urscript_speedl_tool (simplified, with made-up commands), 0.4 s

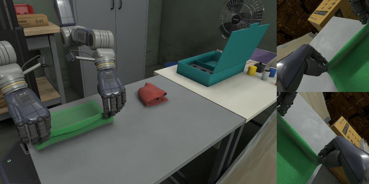R -249 380 413, 1 100 -1, 78 -1 -62, 0, tips 14 36 126, 22 52 126, 4 51 126, -12 47 122, -28 49 109. L -88 380 531, 1 100 -1, -36 1 93, 1, tips 14 -36 126, 22 -53 126, 4 -52 127, -12 -47 122, -27 -49 109. Base. Camera 1262, 2 49 87, 100 -3 0

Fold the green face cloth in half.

right: speedl(in_tool([0.040, -0.141, -0.104, -0.08, 0.00, 0.00]), a=5)
right: rq_move(255)
right: set_thumb([0.014, 0.080, -0.055])
right: set_index([-0.005, -0.047, -0.028])
right: set_middle([0.002, -0.022, -0.013])
right: set_ring([0.000, 0.000, 0.000])
right: set_little([0.000, 0.000, 0.000])
left: speedl(in_tool([0.039, 0.142, -0.104, 0.08, 0.00, 0.00]), a=5)
left: rq_move(255)
left: set_thumb([0.010, -0.060, -0.044])
left: set_index([-0.005, 0.035, -0.020])
left: set_middle([0.001, 0.019, -0.009])
left: set_ring([0.000, 0.000, 0.000])
left: set_little([0.000, 0.000, 0.000])
set_base([0.000, 0.000, 0.000])
